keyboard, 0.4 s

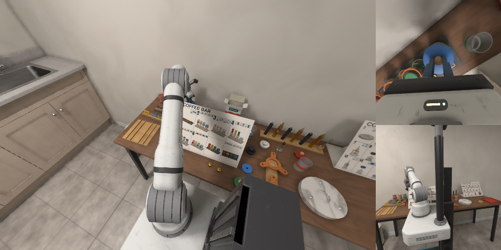R 14 630 833, 20 97 15, 59 0 -81, 20. Base. Head -66 47. Camera 757, 0 73 68, 100 0 0

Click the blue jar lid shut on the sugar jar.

> d1 f3 s1 z14
